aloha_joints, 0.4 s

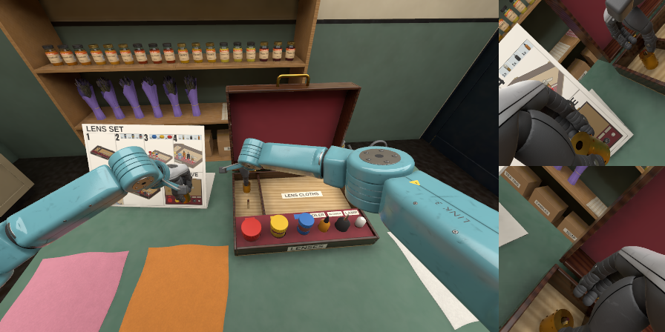R joints 81 6 -99 57 -132 55 -111, 633 -35 84, 1 0 -100, 100 0 1, 40, tips 15 19 125, 21 75 126, 4 74 125. L joints 57 39 -59 109 37 -78 48, 518 155 150, 0 0 -100, -98 18 0, 22, tips 15 -27 124, 21 -63 125, 4 -65 125. Torso joints 372. Base. Head -5 42. Camera 131 -7 595, 74 -6 -67, -9 -100 0
[0.990, 0.681, -1.021, 1.911, 0.641, -1.369, 0.841, 0.23, 0.015, -0.027, 0.124, 0.021, -0.063, 0.125, 0.004, -0.065, 0.125, 1.418, 0.110, -1.730, 0.996, -2.299, 0.957, -1.939, 0.42, 0.015, 0.019, 0.125, 0.021, 0.075, 0.126, 0.004, 0.074, 0.125, 0.372, 0.000, 0.000, 0.000, -0.086, 0.734]

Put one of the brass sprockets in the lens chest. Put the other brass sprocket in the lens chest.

[1.016, 0.533, -1.059, 1.839, 0.571, -1.421, 0.884, 0.08, 0.017, -0.043, 0.120, 0.021, -0.052, 0.122, 0.004, -0.059, 0.123, 1.519, 0.187, -1.701, 1.162, -2.237, 1.075, -1.940, 0.42, 0.015, 0.019, 0.125, 0.021, 0.075, 0.126, 0.004, 0.074, 0.125, 0.372, 0.000, 0.000, 0.000, -0.084, 0.733]
